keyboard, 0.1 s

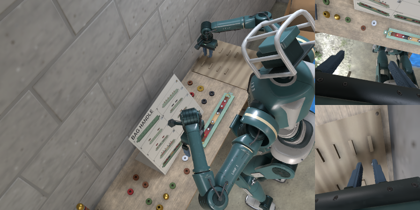R 38 1438 1332, -1 100 -1, -84 0 54, 25. L -69 1200 620, 0 100 0, 54 0 84, 110. Base. Camera 1493, -16 81 56, 98 19 0

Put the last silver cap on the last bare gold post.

R> d1 f4 w9
